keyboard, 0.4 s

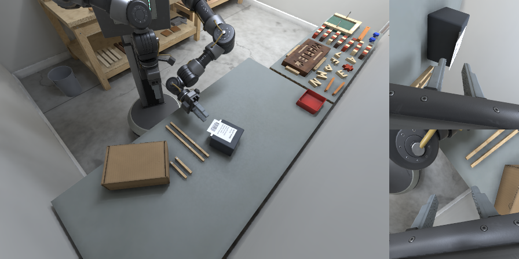R -145 563 552, 5 99 -13, 36 -14 -92, 60. L 72 646 481, 68 20 -70, 18 -98 -10, 30. Base. Camera 1594, 3 84 54, 100 -4 0

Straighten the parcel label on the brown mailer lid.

L> d23 f5 s22 q1
